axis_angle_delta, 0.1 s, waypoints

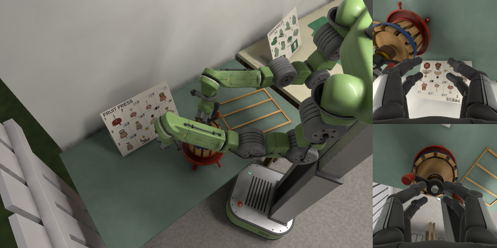R 463 100 275, 0 0 -100, -21 -98 0, 33, tips 19 -24 146, 18 24 146, -18 25 146, -18 -24 147. L 559 266 271, 12 -30 -94, 63 76 -16, 51, tips 18 33 146, 18 -33 146, -18 -34 146, -18 33 146. Base. Camera 279 755 1220, 22 -51 -83, -92 -40 0

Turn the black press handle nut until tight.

right position: 0.0 -0.1 0.0; rotation: 0.00 0.00 1.00 16.4; gripper: 3.3; thumb: 0.0 0.0 0.0; index: 0.0 0.1 0.0; middle: 0.0 0.0 0.0; ring: 0.0 0.0 0.0
left position: 0.0 -0.1 0.0; gripper: 5.1; index: 0.0 -0.1 0.0; middle: 0.0 -0.2 0.0; ring: 0.0 0.1 0.0
base: 0.0 0.0 0.0
